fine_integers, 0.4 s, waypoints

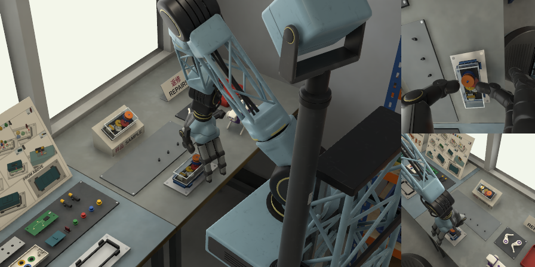R 524 -112 868, 11 2 -99, -99 12 -10, 31, tips 0 -29 158, 30 97 175, 0 25 160, -30 97 175. Camera -540 1043 2237, 52 -57 -63, -73 -68 1
52427,-11199,86793,-20194,22822,-837,3070,0,-2905,15815,3034,9746,17548,0,2494,16032,-3034,9682,17530

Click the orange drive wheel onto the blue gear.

52367,-11170,92725,-20194,22835,-847,3294,0,-2941,15819,3034,12295,15787,0,2679,16030,-3034,12337,15757
